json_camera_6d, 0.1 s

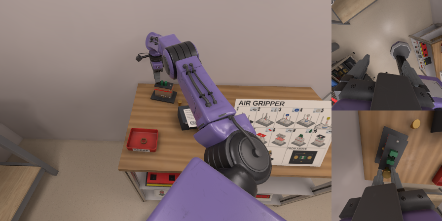R -51 -185 863, 0 65 76, 25 74 -63, 24. L -544 241 5, 0 65 76, 64 -58 50, 94. Base. Head -50 49. Camera 670, 0 -65 -76
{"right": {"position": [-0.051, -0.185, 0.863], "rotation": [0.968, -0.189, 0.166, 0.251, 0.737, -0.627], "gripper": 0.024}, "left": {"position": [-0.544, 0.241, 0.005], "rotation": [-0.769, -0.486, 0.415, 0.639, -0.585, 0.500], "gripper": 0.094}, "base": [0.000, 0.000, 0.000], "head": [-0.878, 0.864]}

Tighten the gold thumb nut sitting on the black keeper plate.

{"right": {"position": [-0.051, -0.185, 0.864], "rotation": [0.986, -0.127, 0.112, 0.169, 0.750, -0.639], "gripper": 0.016}, "left": {"position": [-0.544, 0.242, 0.005], "rotation": [-0.769, -0.486, 0.414, 0.639, -0.585, 0.499], "gripper": 0.094}, "base": [0.000, 0.000, 0.000], "head": [-0.875, 0.864]}
